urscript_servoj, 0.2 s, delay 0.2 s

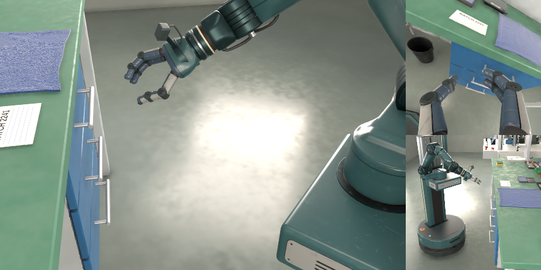R joints 94 -108 26 103 94 27 -48, 506 77 348, 59 61 -53, 81 -47 36, 40, tips 0 -31 122, 10 23 123, -10 23 123. Torso joints 500. Camera 7 592 751, 46 -67 -59, -82 -57 0
servoj([1.6379, -1.8809, 0.4527, 1.7939, 1.6413, 0.4641, -0.8416])
rq_move(159)
set_thumb([0.000, -0.031, 0.122])
set_index([0.010, 0.023, 0.123])
set_middle([-0.010, 0.023, 0.123])
set_torso([0.500])

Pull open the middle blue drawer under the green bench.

servoj([1.5735, -1.7497, 0.6626, 1.6374, 1.5195, 0.5161, -1.0506])
rq_move(184)
set_thumb([0.000, -0.023, 0.122])
set_index([0.010, 0.020, 0.123])
set_middle([-0.010, 0.020, 0.123])
